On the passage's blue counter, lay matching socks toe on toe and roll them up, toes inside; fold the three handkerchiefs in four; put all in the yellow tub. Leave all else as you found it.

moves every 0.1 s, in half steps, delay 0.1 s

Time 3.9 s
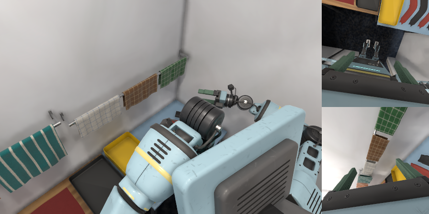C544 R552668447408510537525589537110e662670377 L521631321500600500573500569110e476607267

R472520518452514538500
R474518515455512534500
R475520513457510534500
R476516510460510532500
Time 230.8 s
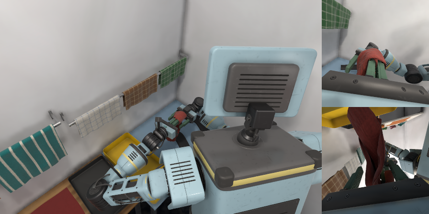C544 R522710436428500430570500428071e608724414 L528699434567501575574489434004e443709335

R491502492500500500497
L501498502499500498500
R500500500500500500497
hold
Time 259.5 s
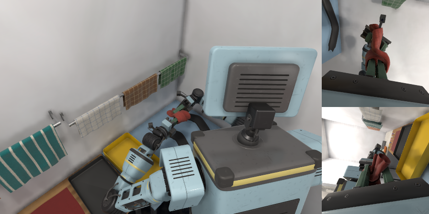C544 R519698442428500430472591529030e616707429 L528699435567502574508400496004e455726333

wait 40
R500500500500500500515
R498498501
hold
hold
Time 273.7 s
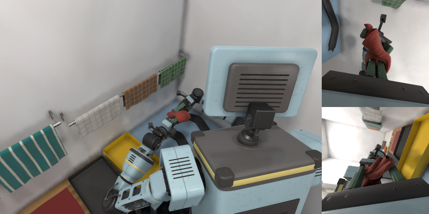C544 R519698443428500430472591529060e615706429 L528699435567502574508400496004e455726333

R503496497500500500518
R505496496
R505496496
R506498494
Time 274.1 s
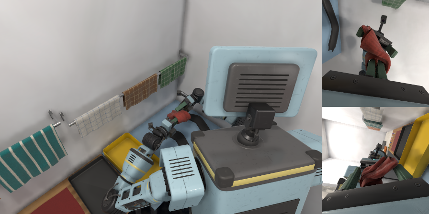C544 R520697442428500430472591529084e616707430 L528699435567502574508400496004e455726333

R508500491e516504503
R509500490
R511498490
R513500489
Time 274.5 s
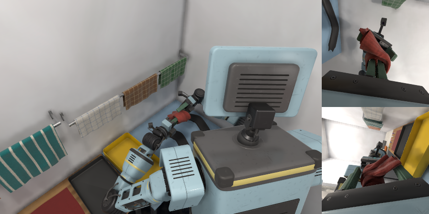C544 R521697440428500430472591529084e619708430 L528699435567502574508400496004e455726333

R514502487
R516500486
R518500485
R520500483
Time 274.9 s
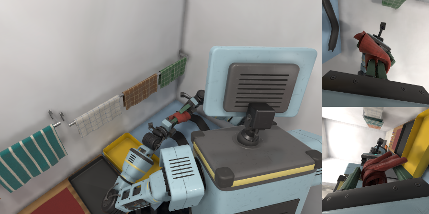C544 R525697437428500430472591529084e624711429 L528699435567502574508400496004e455726333

R520502483
R513500489
R505500496
hold
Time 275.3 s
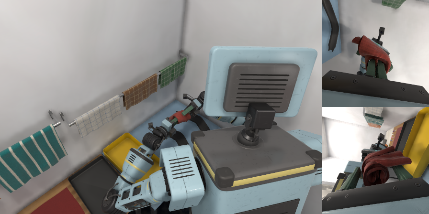C544 R528697434428500430472591529084e628714429 L528699435567502574508400496004e455726333

hold
hold
hold
hold
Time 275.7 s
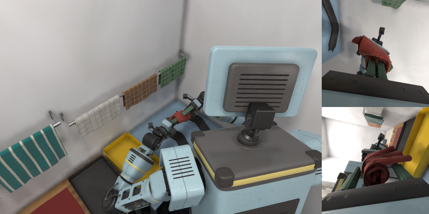C544 R528697435428500430472591529084e628714428 L528699435567502574508400496004e455726333

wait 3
R501502502500500500497
R503502503500500500496
hold
R500500500500500500497
hold
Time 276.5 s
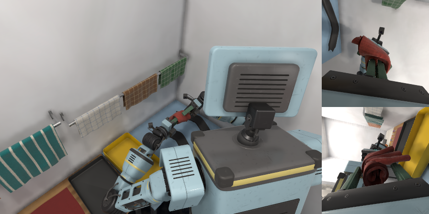C544 R528697435428500430472591529080e629714429 L528699435567502574508400496004e455726333

R500500500500500500497
hold
R500500500500500500497
R500500500
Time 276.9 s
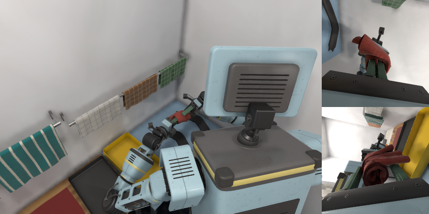C544 R528697435428500430472591529074e628714429 L528699435567502574508400496004e455726333

R500500500500500500497
hold
R500500500500500500497
hold
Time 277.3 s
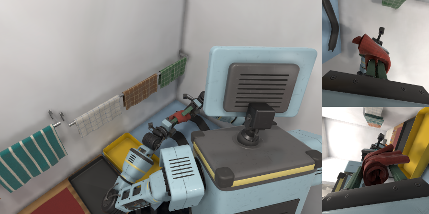C544 R528697435428500430472591529068e628714429 L528699435567502574508400496004e455726333

R500500500500500500497
hold
R500500500500500500497
hold
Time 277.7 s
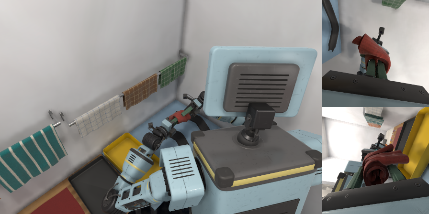C544 R528697435428500430472591529062e628714429 L528699435567502574508400496004e455726333

R500500500500500500497
hold
R500500500500500500497
hold
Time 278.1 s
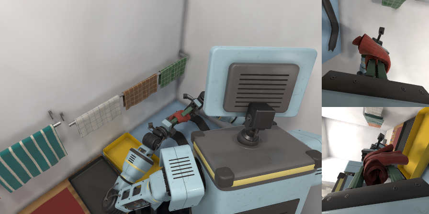C544 R528697435428500430472591529056e628714429 L528699435567502574508400496004e455726333

R500500500500500500497
hold
R500500500500500500497
hold
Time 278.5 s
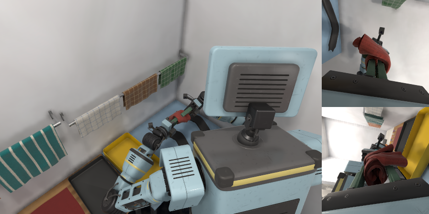C544 R528697435428500430471591529050e628714429 L528699435567502574508400496004e455726333

R500502500500500500497
hold
R500502500500500500497
hold
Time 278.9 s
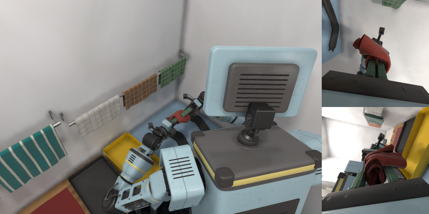C544 R528697435428500430471591529045e628714428 L528699435567502574508400496004e455726333

hold
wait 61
L500498500500500500510
L500498500500500500505
hold
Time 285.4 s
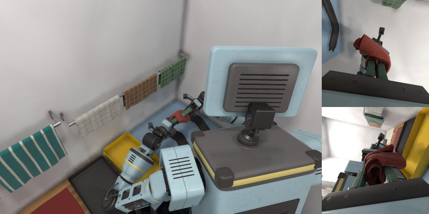C544 R528697435428499430471591529044e628714428 L528699435567502574508400496007e455726333

hold
L499500498
L496500495
L494498494
L493498492
L492498490
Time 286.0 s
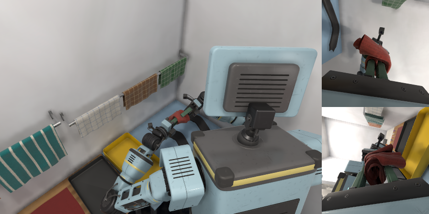C544 R528697435429500430471591529043e628714428 L528699434567502574508400496006e454725332

L492498490
L493498492
R501500502501502497497 L493500492
R501500502500500500496 L496500493
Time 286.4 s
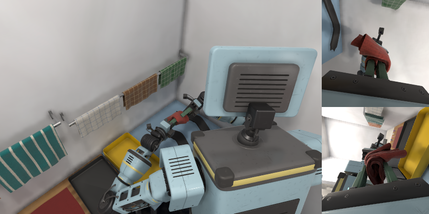C544 R528697435428500430471591529042e628714428 L526699433567502574508400496007e452723329

R500500500500500500500
R500500500500500500497 L499500498
R500500500
R500500500500500500497
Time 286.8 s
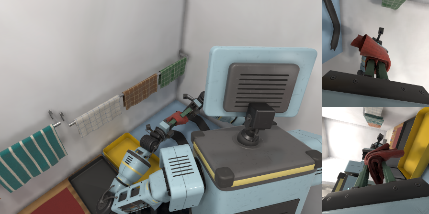C544 R528697435428500430472591529035e629714428 L525699432567502574508400496007e451722328

hold
R500500500500500500497
hold
R500500500500500500497
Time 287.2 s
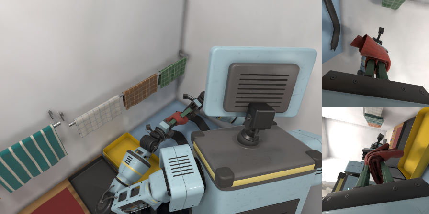C544 R528697435428500430472591529030e629714428 L525699432567502574508400496007e451721328

hold
R498500501500500500497
Re504494505
R500500500500500500497
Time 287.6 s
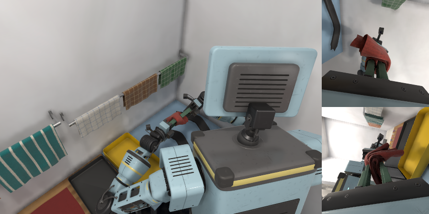C544 R528697435428500430471591529024e628714428 L525699432567502574508400496007e451721328

hold
R500500500500500500497
hold
R500500500500500500497
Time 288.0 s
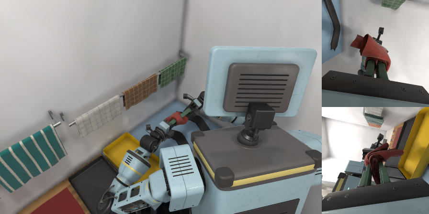C544 R528697435428500430472591529020e629713429 L525699432567502574508400496007e451722328

hold
R499500498500500500497
hold
R500500500500500500497
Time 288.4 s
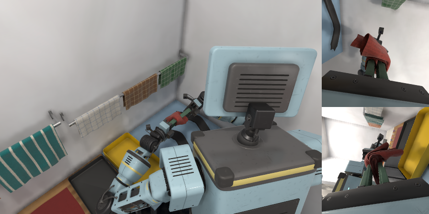C544 R528697435428500430471591529017e629713429 L525699432567502574508400496007e451722328

hold
R500500500500500500497
hold
R500500500502500499497
hold
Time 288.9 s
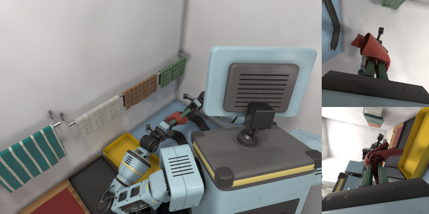C544 R528697435428500430472591529014e629713429 L525699432567502574508400496007e451722328

R500500500500500500497
hold
R500500500500500500497
hold
R499500498500500500497
hold
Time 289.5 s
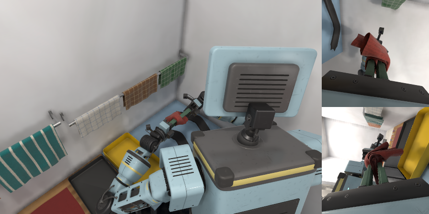C544 R528697435428500430472591529014e629713429 L525699432567502574508400496007e451722328

hold
R495504504 L492504501
R491510510 L483508499
R489510510500500500497 L478510499
R491510511500500500497 L478510497
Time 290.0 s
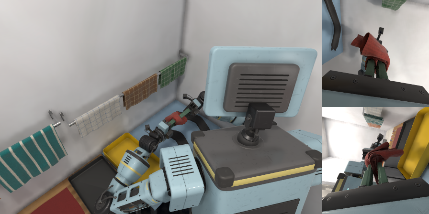C544 R527698436428500430472591529013e628713429 L524700432567502574508400496007e449719327

R492510513500500500497 L478510497
R492510513500500500497 L478510497
R491510511500500500497 L478510499e493484485
R491510510 L478510499e499494485
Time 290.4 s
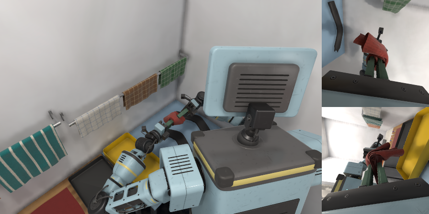C544 R525700438429500430471591529012e625712429 L519702431567502574508400496007e446713324

R491510510500500500497 L478510499
R491512510 L480510498
R491508510 L480508498
R491508510 L480510498
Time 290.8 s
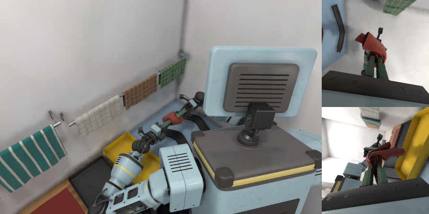C544 R523702440429500430472591529012e621710429 L515704431567502574508400495007e447714320

R491510510 L480510498
R491510510 L481508500
R494506506 L487506500500498500500
hold
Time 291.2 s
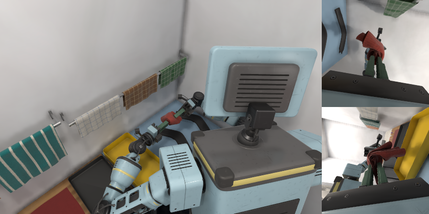C544 R522704442429500430472591529012e618709429 L511705430567502574508400496007e450718317

hold
hold
R500500500
hold
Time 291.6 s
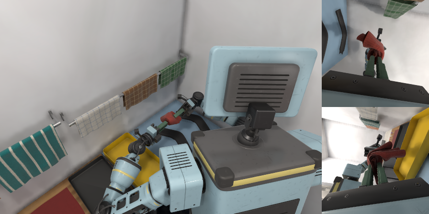C544 R521705442429500430472591529012e617709429 L510706430567502575508400496007e450718317

hold
hold
hold
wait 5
R498510501503502501500 L494504502486494496507
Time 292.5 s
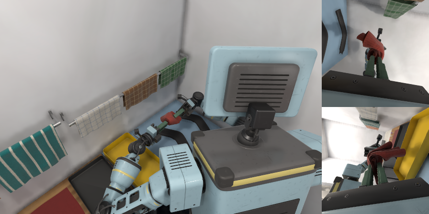C544 R521705442429500430472591529012e617709429 L510706430567502575508400496007e450718317

R496518499 L491506505474486492515
R496516499503502501500 L493504504477488493500e432382519
R498510501 L496502501486492496500e456408519
R500508500 L504500501492498496500e469424525
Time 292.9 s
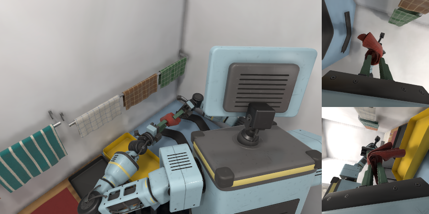C544 R520707442428500431471591531012e617710428 L509707431562509578504400509022e440702319

R499506498501500502500 L508498499492500496500
R497506499 L494502502490494497500
R498504501 L488502502491492499500
R500506500500502500500 L492506501491494499507
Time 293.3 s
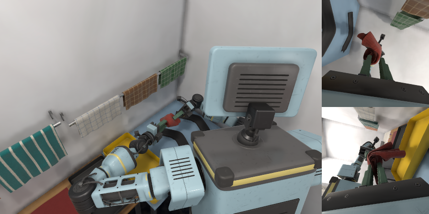C544 R520709442427500431471590531012e617710428 L508707431559513580501401516022e434685324

R499508498 L496504501489494498500
R498510501501502502500 L497504503486492496500
R498510501 L495504504484492497500
R497510499 L496506501484492497500
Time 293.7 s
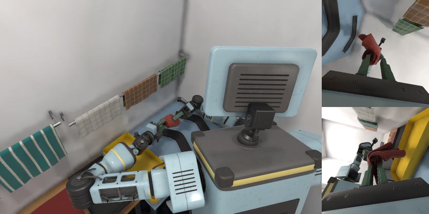C544 R520711442426500432471590532012e617711427 L507707432555519581497403524029e433678327

R497508499503500501500 L496504501486492496506
R498508501 L498504501489494498500
R498506501 L498504501491496499500e497480510
R500504500 L498502501493498498500
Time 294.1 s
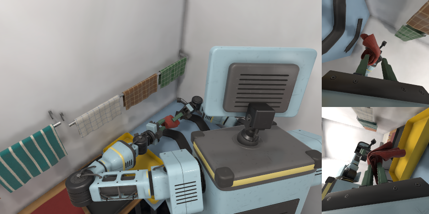C544 R519713442426500432470590533012e616712427 L507708432551525582494406532035e433676328

R499504498500502500500 L498502501491496499500
R499506498 L498504501491496499500
R498504501 L498502501493496498500
R498504501501500502500 L498502501493496498500
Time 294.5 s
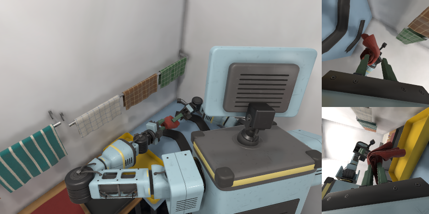C544 R519714442426500433470590533012e617712427 L506708432550528582491407537035e433673329

R498504501 L498502501493498498500
R500506500 L498502501494498500500
R500506500 L498502501489494499508
R497510499503502501500 L496504501484490497500
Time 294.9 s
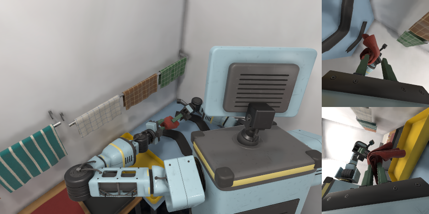C544 R519715442426500433470589533012e616712426 L506709432548532582489410541035e432670330

R497514499 L494506502481488494500
R497518499503502501500 L499506503484490495515
R496520499503502501500 L501504502490496497500
R496518501501502502500
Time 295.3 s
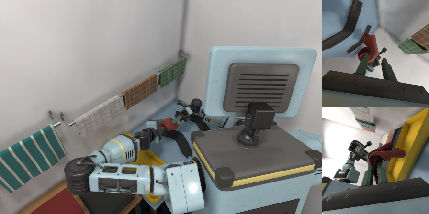C544 R518718442425501434470588535012e616714426 L505710433543539581483415550039e433665333

R498510501
hold
hold
hold
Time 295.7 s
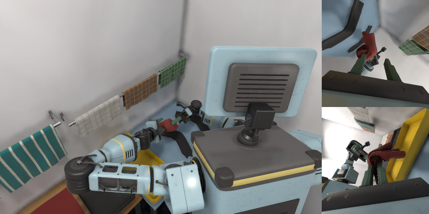C544 R518720442424500434469588536012e615714425 L505710433544540581482416551050e433664334

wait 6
R498506501503500501500 L500502500490494489500
R496512499503502501500 L502504499480486477503
R496514499501502502500 L503504501476484474500
R497516499501502502500 L503504501478484472505
